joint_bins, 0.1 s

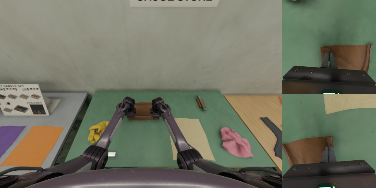R joints 16 -2 -12 70 -15 -86 -62, 520 -118 909, 0 0 -100, -100 2 0, 2. L joints 19 -4 -15 66 -14 -85 -61, 525 83 908, 0 0 -100, 100 -2 0, 3. Torso joints 945. Base. Head 0 49. Camera 134 0 1653, 66 0 -75, 0 -100 0

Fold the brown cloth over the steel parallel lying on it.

128 128 128 128 128 128 128 18 128 128 128 128 128 128 128 39 128 128 128 128 128 128
